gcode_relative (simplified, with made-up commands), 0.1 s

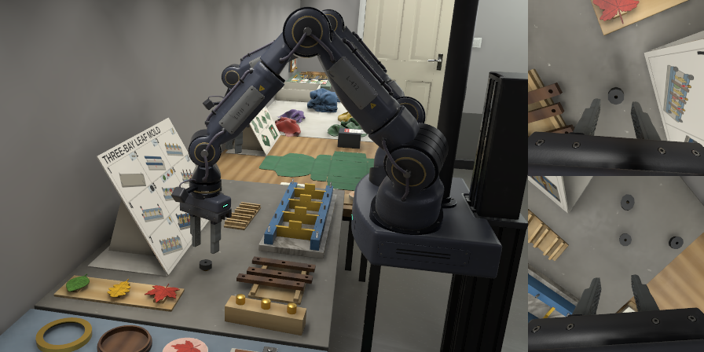R 565 -258 150, -1 0 -100, 72 -69 -1, 44. L 499 261 64, 0 0 -100, 91 -42 0, 44. Base. Camera 191 1263 570, 17 -94 -31, -98 -19 3

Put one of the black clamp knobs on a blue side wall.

T1 G91 G1 X21.5 Y13.1 Z-9.3 A-0.2 B0.1 C2.8 S43.6
